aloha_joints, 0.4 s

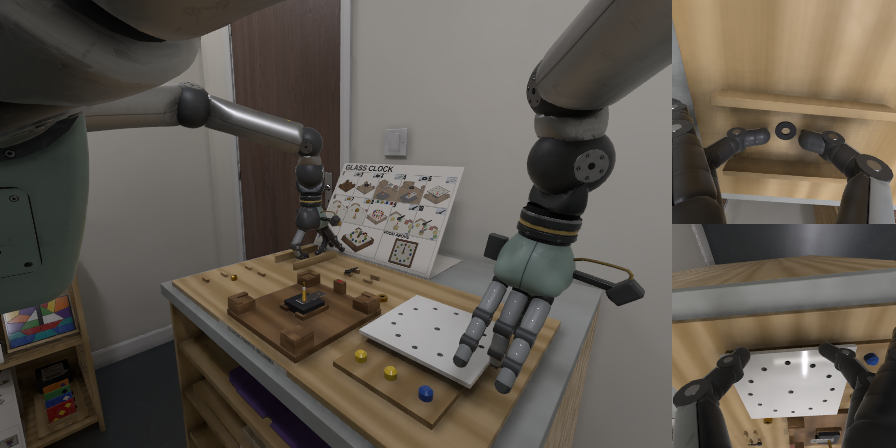R joints 116 58 -125 101 -70 16 -48, 519 -349 62, 0 14 -99, -100 0 0, 72, tips 0 -46 145, 23 103 129, 0 44 147, -23 103 129. L joints 100 21 -118 69 -70 17 140, 645 192 16, 1 0 -100, -100 -2 -1, 26, tips 0 23 129, 23 -98 133, 0 -21 131, -23 -102 129. Torso joints 706. Base. Camera 93 -452 303, 69 69 -22, 71 -71 0
[1.754, 0.374, -2.068, 1.208, -1.214, 0.300, 2.445, 0.21, 0.000, 0.023, 0.129, 0.023, -0.098, 0.133, 0.000, -0.021, 0.131, -0.023, -0.102, 0.129, 2.023, 1.012, -2.177, 1.764, -1.215, 0.288, -0.839, 0.57, 0.000, -0.046, 0.145, 0.023, 0.103, 0.129, 0.000, 0.044, 0.147, -0.023, 0.103, 0.129, 0.706, 0.000, 0.000, 0.000]

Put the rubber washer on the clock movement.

[1.740, 0.371, -2.068, 1.199, -1.206, 0.294, 2.442, 0.21, 0.000, 0.023, 0.129, 0.023, -0.102, 0.129, 0.000, -0.021, 0.131, -0.023, -0.102, 0.130, 2.021, 1.009, -2.177, 1.760, -1.214, 0.289, -0.840, 0.57, 0.000, -0.045, 0.145, 0.023, 0.103, 0.128, 0.000, 0.045, 0.146, -0.023, 0.103, 0.128, 0.706, 0.000, 0.000, 0.000]
